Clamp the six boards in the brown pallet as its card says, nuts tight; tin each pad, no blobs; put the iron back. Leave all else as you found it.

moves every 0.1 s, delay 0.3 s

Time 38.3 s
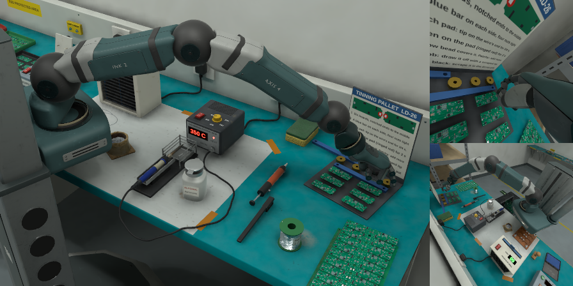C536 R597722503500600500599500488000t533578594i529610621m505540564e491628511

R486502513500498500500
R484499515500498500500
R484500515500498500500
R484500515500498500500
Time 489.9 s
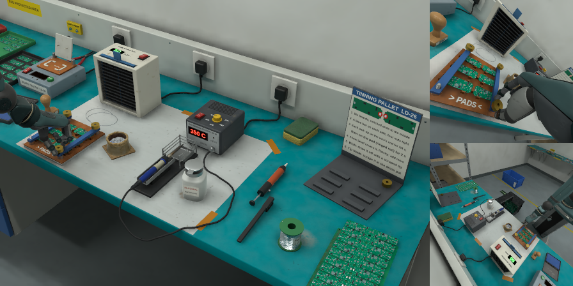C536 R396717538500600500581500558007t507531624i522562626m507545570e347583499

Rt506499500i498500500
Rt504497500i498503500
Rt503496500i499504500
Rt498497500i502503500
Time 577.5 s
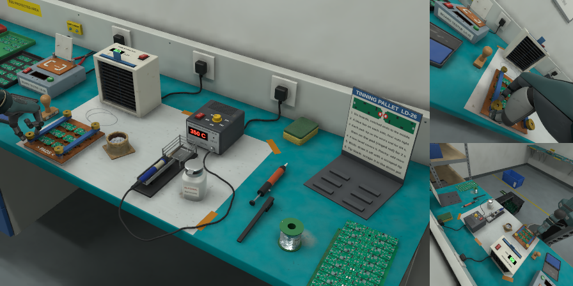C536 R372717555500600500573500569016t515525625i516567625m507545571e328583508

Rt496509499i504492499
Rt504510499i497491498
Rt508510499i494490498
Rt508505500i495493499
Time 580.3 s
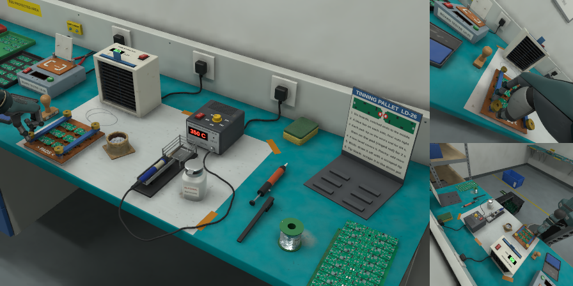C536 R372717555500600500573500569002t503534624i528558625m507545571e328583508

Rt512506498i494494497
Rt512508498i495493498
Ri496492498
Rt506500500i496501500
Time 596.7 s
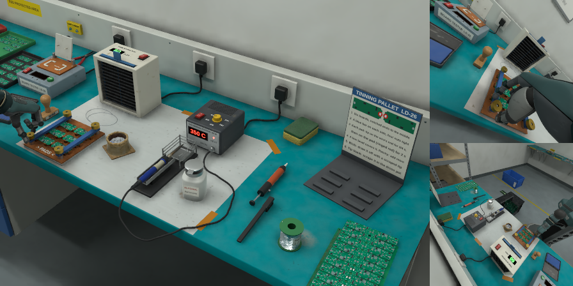C536 R372717555500600500573500569006t499531624i532560625m506544571e328583508

Ri495494498
Rt508504500i495495498
Rt509504499i494495497
Rt510504498i494495497
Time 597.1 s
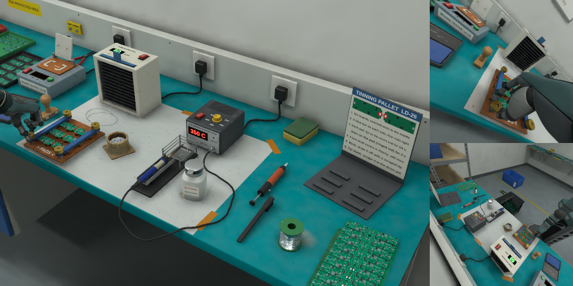C536 R372717555500600500573500569001t503534624i528557626m506544571e328583508

Rt510505498i493494497
Rt511506497i494494497
Rt510507498i494493498
Rt509508498
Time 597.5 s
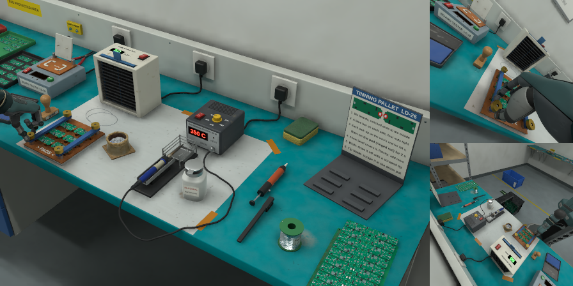C536 R372717555500600500573500569007t508531624i523561625m506544571e328583508

Rt505499500i497501500
Rt503496500i499504500
Rt502495500i499505500
Rt498496500i502504500
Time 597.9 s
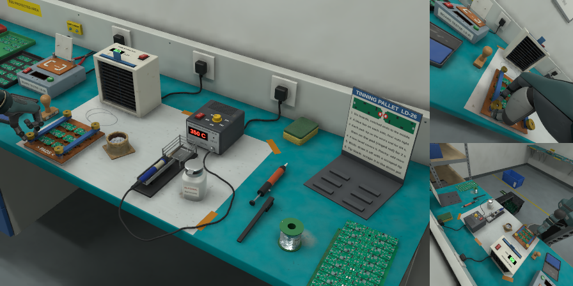C536 R372717555500600500573500569010t515529624i516563626m506544571e328583508

Rt491499500i508501500
Rt485504500i514496500
Rt484508500i514493500
Rt490509500i508492500
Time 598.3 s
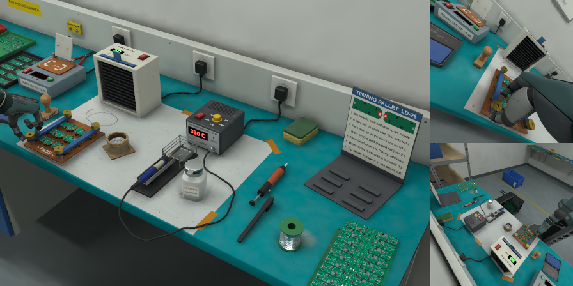C536 R372717555500600500573500569017t514524624i518567626m506544571e328583508

Rt499509500i500491499
Rt506510499i495490498
Rt509510499i494490497
Rt508504500i496494498
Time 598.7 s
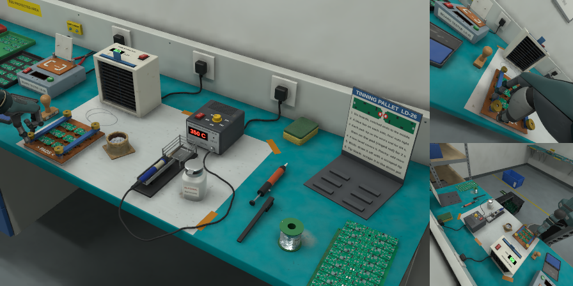C536 R372717555500600500573500569004t499532625i531559626m506544571e328583508

Rt508503500i496495498
Rt509503499i495495498
Rt510503498i494496497
Rt510504498i493495497
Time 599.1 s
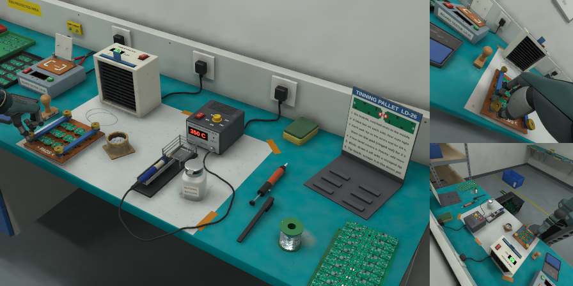C536 R372717555500600500573500569000t503535625i528557625m506544571e328583508

Rt511505498i493495497
Rt511507498i494494498
Rt510508498i495493498
hold
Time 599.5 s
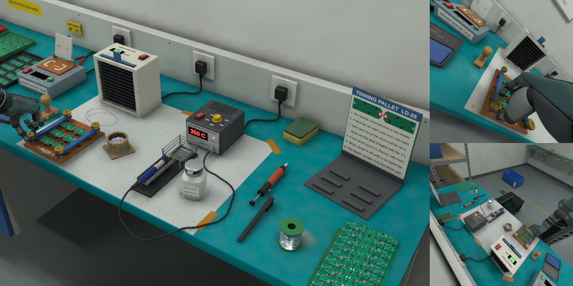C536 R372717555500600500573500569007t508530624i521561625m506544571e328583508

Rt504498500i498502500
Rt502495500i499505500
Rt500495500i500505500
Rt494497500i506503500
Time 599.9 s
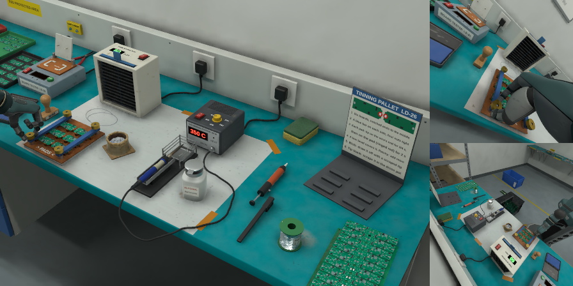C536 R372717555500600500573500569010t515528624i515563626m506544571e328583508

Rt487502500i512498500
Rt484507500i515494500
Rt488509499i511492499
Rt496509499i503492499
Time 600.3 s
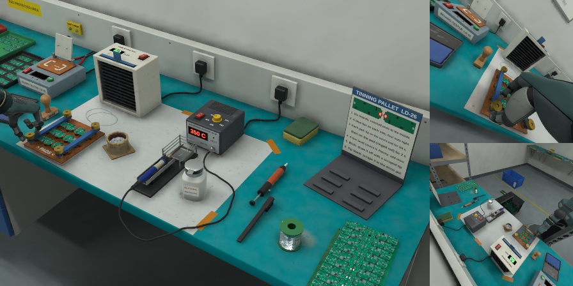C536 R372717555500600500573500569016t510524625i521567626m506544571e328583508

Rt504510499i497491498
Rt508510499i494490498
Rt508505500i495493498
Rt508504500
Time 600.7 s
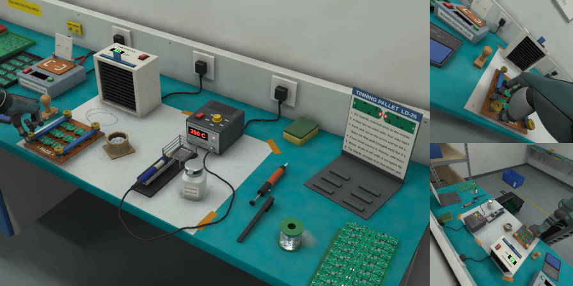C536 R372717555500600500573500569001t500534624i530558625m506544571e328583508

Rt508504500i495495498
Rt509504499i494495498
Rt511504498i494495497
Rt512505498i494495497
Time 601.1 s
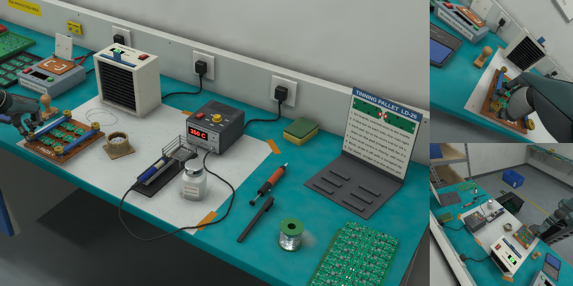C536 R372717555500600500573500569002t503534624i527558625m506544571e328583508

Rt512506498i494494497
Rt511508498i494493498
hold
Rt504499500i497501500
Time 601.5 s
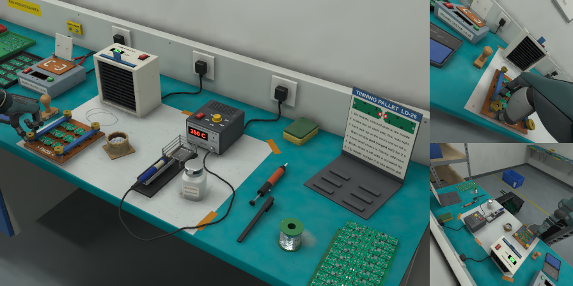C536 R372717555500600500573500569008t510529624i520562625m506544571e328583508

Rt503496500i499504500
Rt501495500i499505500
Rt497497500i503504500
Rt489500500i509500500
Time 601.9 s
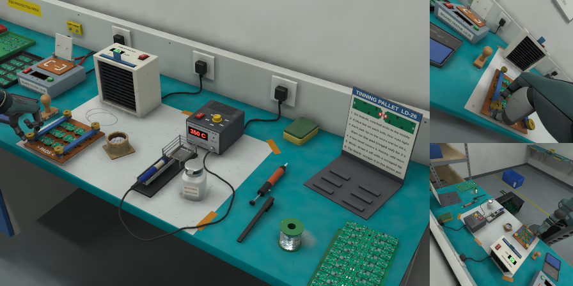C536 R372717555500600500573500569012t516527625i515564626m506544571e328583508

Rt484505500i514495500
Rt485508499i514492499
Rt493509499i507492499
Rt502509499i500491498
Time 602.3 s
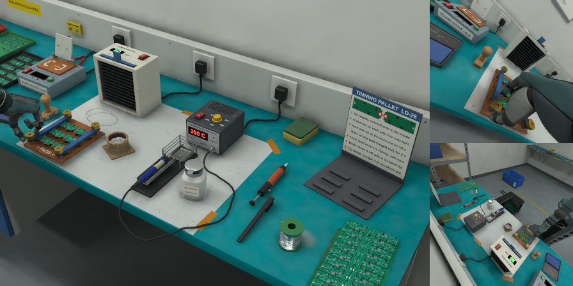C536 R372717555500600500573500569015t507525625i524566626m506544571e328583508

Rt507510499i494490498
Rt509506500
hold
Rt508504500i495495498
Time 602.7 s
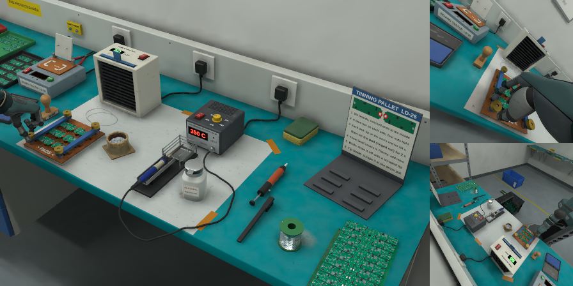C536 R372717555500600500573500569001t501535624i530557625m506544571e328583508

Rt508504499i494495498
Rt510504499i494495498
Rt511505498i494495497
Rt512506498i494494497
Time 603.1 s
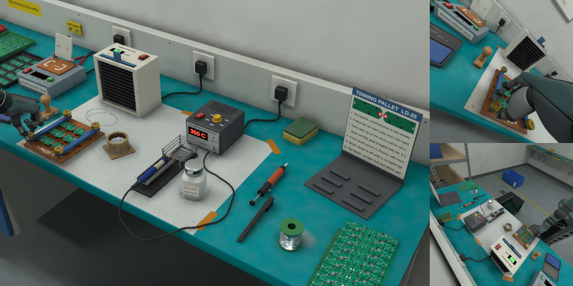C536 R372717555500600500573500569003t503533624i526558625m506544571e328583508

Rt511507498i493493497
Rt510508498
Rt505500500i496501500
Rt504498500i499503500
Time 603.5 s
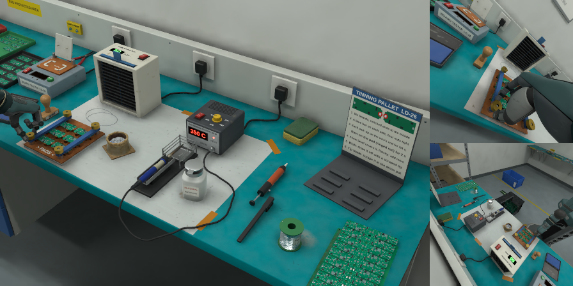C536 R372717555500600500573500569009t511529624i519562625m506544571e328583508

Rt502496500i499505500
Rt499496500i501504500
Rt492498500i507502500
Rt486503500i513497500
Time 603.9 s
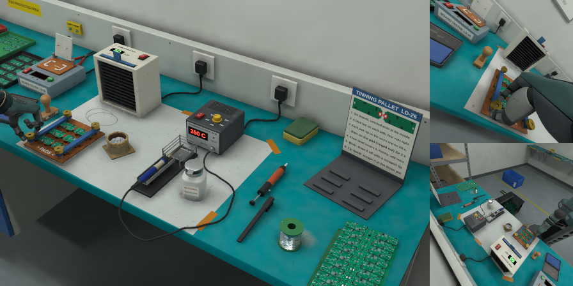C536 R372717555500600500573500569013t516526625i515565625m506544571e328583508

Rt484507500i515493500
Rt490509499i510492499
Rt498509499i502492499
Rt505510499i496491498
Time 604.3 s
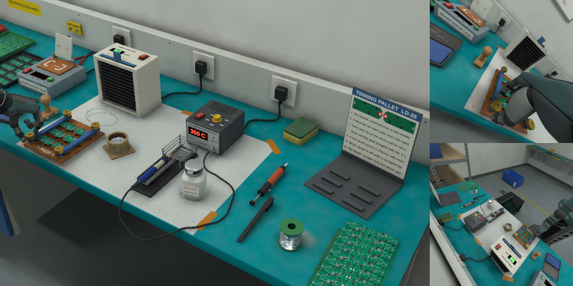C536 R372717555500600500573500569013t503526625i527564626m506544571e328583508

Rt508510499i494490498
Rt508505500i495493498
Ri495494498
Rt508504499i494495497
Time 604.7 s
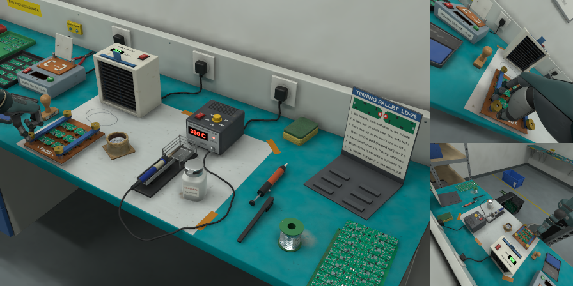C536 R372717555500600500573500569001t502535624i529557625m506544571e328583508

Rt509504498i494495497
Rt511505498i494495497
Rt512505498i494494497
Rt512507498i494493498
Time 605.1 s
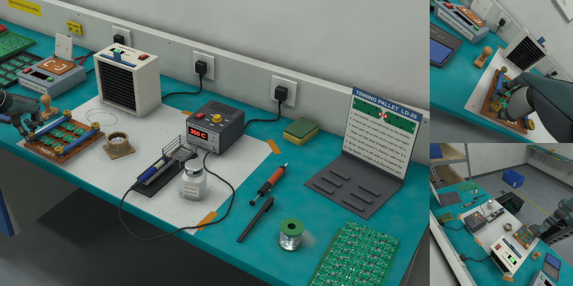C536 R372717555500600500573500569004t504532624i525560625m506544571e328583508

Rt511508498i495492498
Ri497492498
Rt506498500i498502500
Rt505495500i499505500
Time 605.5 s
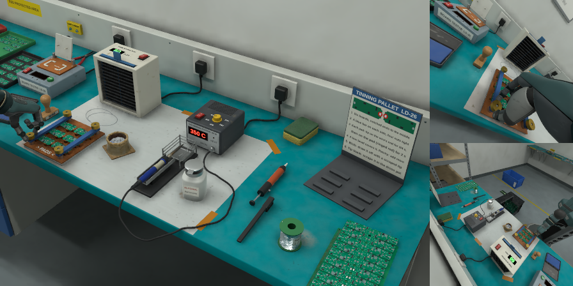C536 R372717555500600500573500569009t511529624i517562625m506544571e328583508

Rt503495500
Rt496497500i504503500
Rt488501500i510499500
Rt484506500i514494500
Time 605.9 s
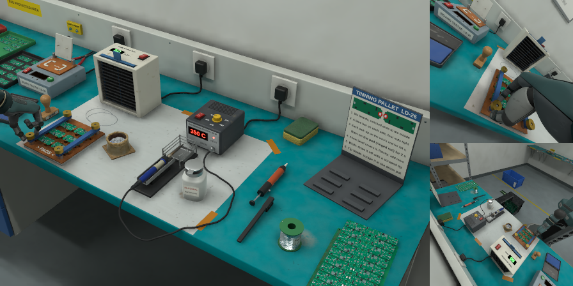C536 R372717555500600500573500569015t516525624i515566626m506544571e328583508

Rt487508500i513493500
Rt495509500i506492499
Rt503510499i498491498
Rt508511499i494490497
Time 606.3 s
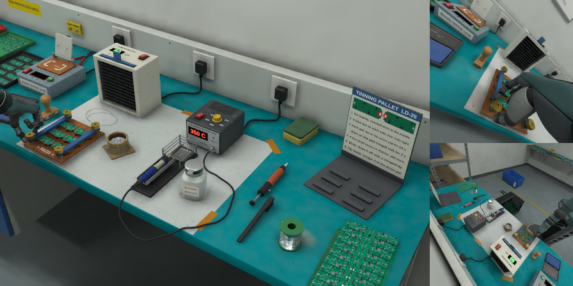C536 R372717555500600500573500569010t501528624i529563626m506544571e328583508

Rt508506499i494493498
Rt508504500
Rt508504499i495494498
Rt509504499i495494498
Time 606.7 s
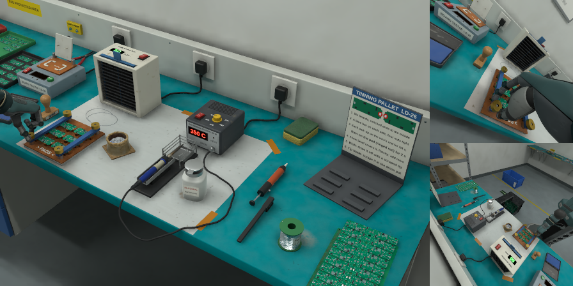C536 R372717555500600500573500569001t502535624i529558625m506544571e328583508

Rt511504499i494495498
Rt512505498i494495497
Rt512506498i493494497
Rt511507498i494493497
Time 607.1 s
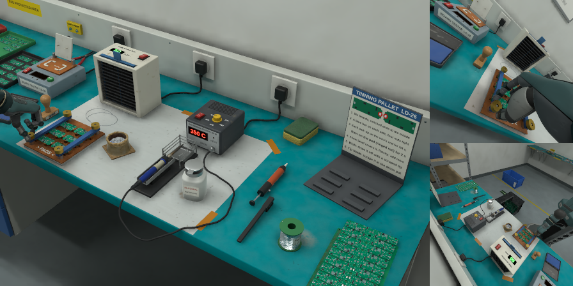C536 R372717555500600500573500569004t504532624i525559625m506544571e328583508

Rt510508498
Rt507499500i497502500
Rt505496500i498504500
Rt504495500i498506500
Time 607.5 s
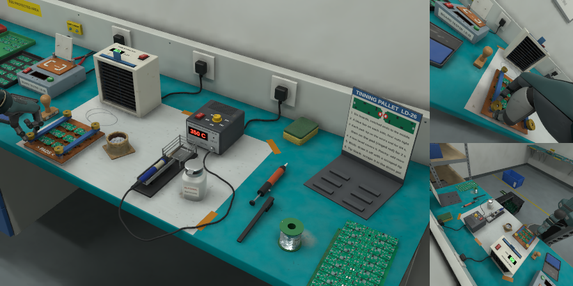C536 R372717555500600500572500569009t511529624i517562625m506544571e328583508

Rt499496500i502504500
Rt491499500i508501500
Rt485504500i514496500
Rt484508500i514493500
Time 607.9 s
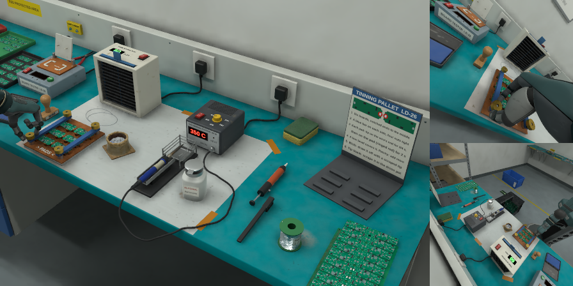C536 R372717555500600500573500569016t516525624i515567625m506544571e328583508

Rt491509500i508492500
Rt500509500i501491499
Rt506510499i495490498
Rt508509499i494490498
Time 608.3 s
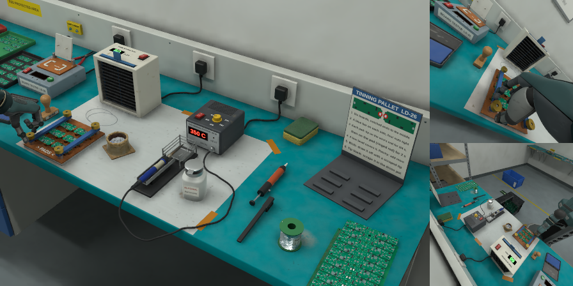C536 R372717555500600500573500569008t499530624i531561625m506544571e328583508

Rt507505499i495494498
Rt508503500i496495498
Rt509503499i495495497
Rt510503499i494496497
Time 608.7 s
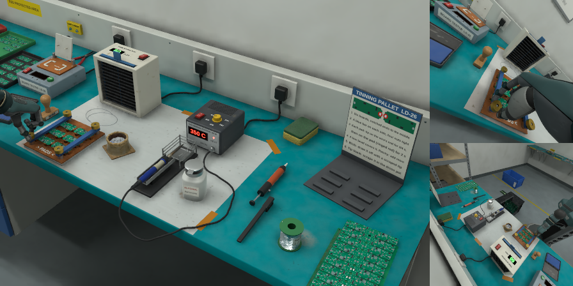C536 R372717555500600500573500569000t502536624i528557626m506544571e328583508

Rt511503499i493496498
Rt512504499i493495498
Rt514505499i494494498
Ri495493498
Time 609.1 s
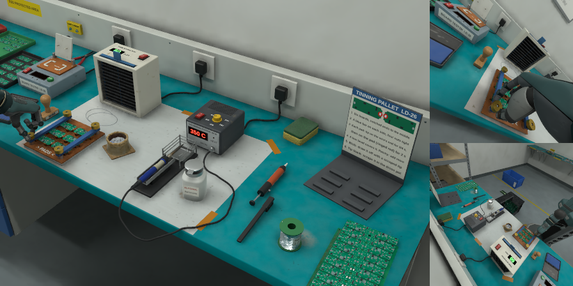C536 R372717555500600500572500569004t504533623i523560625m506544571e328583508

Rt513507498
Rt510497500i498503500
Rt508494500i499506500
Rt505494501i500506500
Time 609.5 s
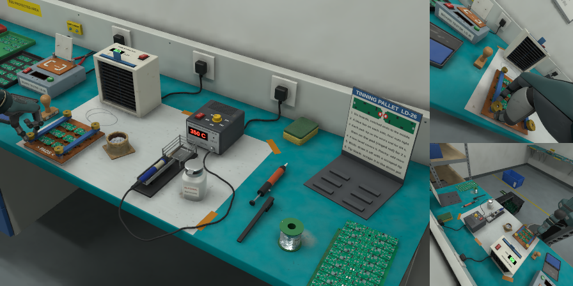C536 R372717555500600500572500569008t508530624i516562626m506544571e328583508

Rt496498500i506503500
Rt488502500i512498500
Rt485507500i515494500
Rt488508500i511492500
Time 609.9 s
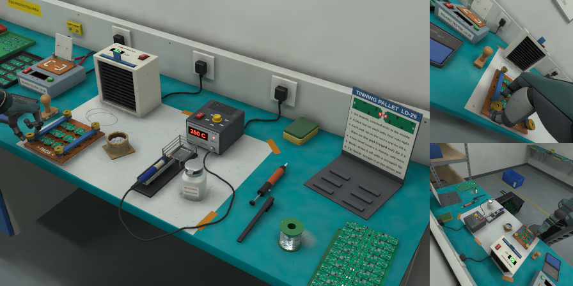C536 R372717555500600500573500569017t514524624i517567626m506544571e328583508

Rt496509500i504492499
Rt504510499i497490498
Rt508510499i494490497
Rt508505500i495493498
